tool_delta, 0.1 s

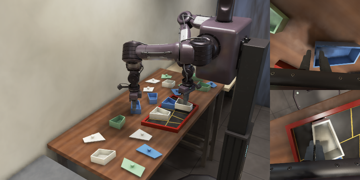R 312 826 1407, 0 100 0, -74 0 -67, 3. L -12 842 1369, 0 100 -1, 11 1 99, 20. Base. Camera 1739, 0 46 89, 100 1 0

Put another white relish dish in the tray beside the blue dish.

R500500515500500500497 L499500512500500500500 B500500500
